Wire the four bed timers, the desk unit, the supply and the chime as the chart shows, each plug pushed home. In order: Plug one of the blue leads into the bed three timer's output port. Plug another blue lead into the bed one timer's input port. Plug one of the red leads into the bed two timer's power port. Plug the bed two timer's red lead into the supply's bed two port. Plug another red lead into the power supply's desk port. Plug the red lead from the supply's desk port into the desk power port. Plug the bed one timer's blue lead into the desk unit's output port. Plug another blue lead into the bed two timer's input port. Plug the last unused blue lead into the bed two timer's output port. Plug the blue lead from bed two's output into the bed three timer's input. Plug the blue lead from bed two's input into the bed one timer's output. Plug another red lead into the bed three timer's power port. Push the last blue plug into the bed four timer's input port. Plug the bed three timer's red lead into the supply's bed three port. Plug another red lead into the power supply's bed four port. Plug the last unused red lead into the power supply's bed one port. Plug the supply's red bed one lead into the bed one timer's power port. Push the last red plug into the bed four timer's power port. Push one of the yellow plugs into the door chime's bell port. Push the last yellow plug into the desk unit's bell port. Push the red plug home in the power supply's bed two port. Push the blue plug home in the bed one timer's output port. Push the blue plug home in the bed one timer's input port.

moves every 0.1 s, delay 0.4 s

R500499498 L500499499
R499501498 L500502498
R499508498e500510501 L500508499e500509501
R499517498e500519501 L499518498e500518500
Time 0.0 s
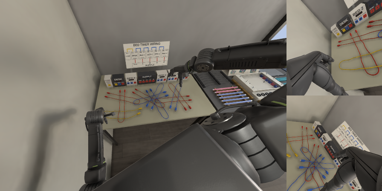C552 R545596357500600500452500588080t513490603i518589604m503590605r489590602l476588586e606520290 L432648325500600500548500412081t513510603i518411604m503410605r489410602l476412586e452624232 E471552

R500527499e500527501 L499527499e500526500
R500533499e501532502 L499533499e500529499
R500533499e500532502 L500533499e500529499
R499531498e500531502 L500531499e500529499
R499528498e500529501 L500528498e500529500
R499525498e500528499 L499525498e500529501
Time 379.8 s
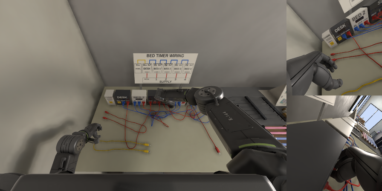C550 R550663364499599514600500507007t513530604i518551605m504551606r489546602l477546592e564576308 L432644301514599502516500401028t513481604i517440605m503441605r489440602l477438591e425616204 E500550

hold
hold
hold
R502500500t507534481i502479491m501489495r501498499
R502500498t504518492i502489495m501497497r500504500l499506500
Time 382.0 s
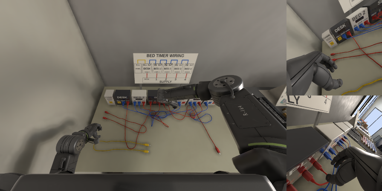C550 R550653353498599514598500518026t513520604i518559605m504559605r490559602l477560592e575562309 L432644301514599502516500401028t513481604i517440605m503441605r489440602l477438591e425616204 E500550

hold
hold
R500499498
hold
hold
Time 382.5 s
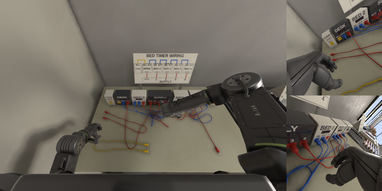C550 R550652334495599513594500535026t513520604i518559605m504559605r490559602l477560592e582558306 L432644301514599502516500401028t513481604i517440605m503441605r489440602l477438591e425616204 E500550

hold
B500499506
B500498515
B500496527
B501494538
B501492548
R500500499 B502491557
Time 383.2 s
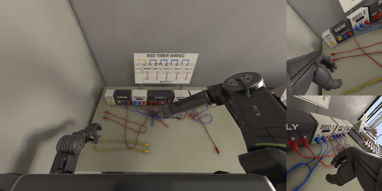C550 R550652333495599513594501535026t513520604i518559605m504559605r490559602l477560592e583558306 L432644301514599502516500401028t513481604i517440605m503441605r489440602l477438591e425616204 E500550

B502490564
B502489571
B502489576
B502488580
B502488581
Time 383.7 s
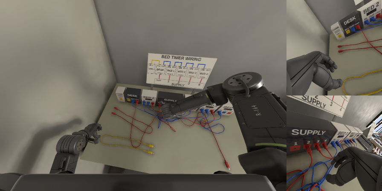C550 R550652333495599513594501535026t513520604i518559605m504559605r490559602l477560592e584558304 L432644301514599502516500401028t513481604i517440605m503441605r489440602l477438591e424616206 E500550

B502487581
B503488580
B503488577
B502489572
B501490565
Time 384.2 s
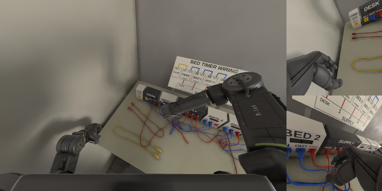C550 R550652333495599513594501535026t513520604i518559605m504559605r490559602l477560592e584558304 L432644301514599502516500401028t513481604i517440605m503441605r489440602l477438591e424616206 E500550

B501491558
B501493549
B501494540
B501496529
B501497518
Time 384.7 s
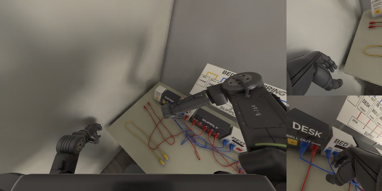C550 R550652333495599512594501535026t513520604i518559605m504559605r490559602l477560592e584558304 L432644301514599502516500401028t513481604i517440605m503441605r489440602l477438591e424616205 E500550

hold
hold
R500499500 B500500500
R497499504
R492499511
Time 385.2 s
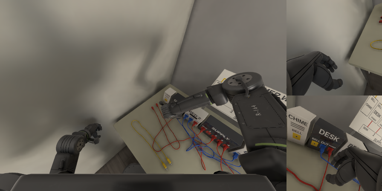C550 R550652333495599513594501535026t513520604i518559605m504559605r490559602l477560592e583558306 L432644301514599502516500401028t513481604i517440605m503441605r489440602l477438591e425616204 E500550

R485500523
R477500534500501500500
R471500545e465506512
R466502550500502500500
R466509552501502500500
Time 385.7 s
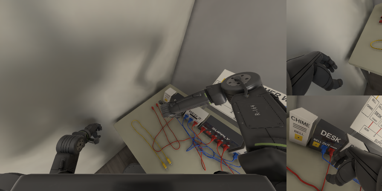C550 R549652335495599513594501535026t513520604i518559605m504559605r490559602l477560592e582558307 L432644301514599502516500401028t513481604i517440605m503441605r489440602l477438591e425616204 E500550

R467517549501502500500
R474521539501502501500
R481520527
R490514515
hold
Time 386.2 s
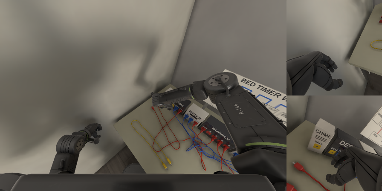C550 R538654353496599512594500533026t513520604i518559605m504559605r490559602l477560592e569562311 L432644301514599502516500401028t513481604i517440605m503441605r489440602l477438591e425616204 E500550

R499503502501500500500
hold
hold
hold
R498502504
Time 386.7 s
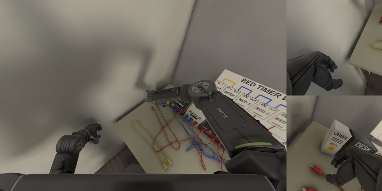C550 R532660362495599513595501532026t513520604i518559605m504559605r490559602l477560592e557570311 L433644301514599502516500401028t513481604i517440605m503441605r489440602l477438591e425616204 E500550

R496506510
R494512514500501500500
R494517516
R495520512
R496520508
R498517503
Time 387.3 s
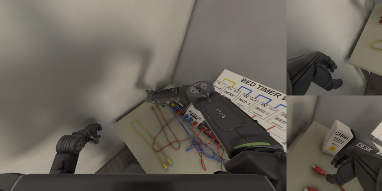C550 R531661364495599513595501532026t513520604i518559605m504559605r490559602l477560592e555572311 L432644301514599502516500401028t513481604i517440605m503441605r489440602l477438591e425616204 E500550

R500513501
R501508499
R501504499
hold
hold
